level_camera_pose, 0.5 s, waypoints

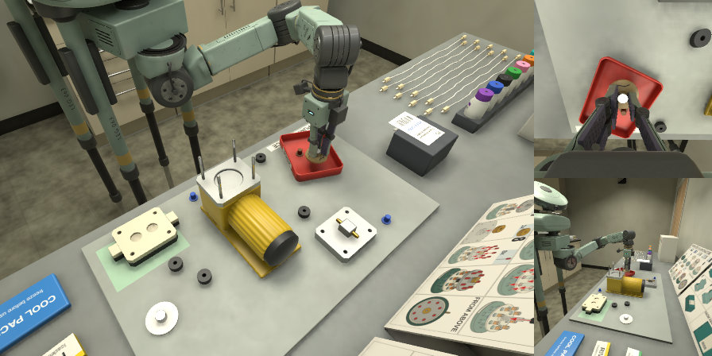R 128 503 558, 0 100 0, -76 0 -65, 16. Base. Camera 574, 1 74 67, 100 -2 0
R532626389500600500424500435016 B500500500

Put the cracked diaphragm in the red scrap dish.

R532633389500600500424500435028
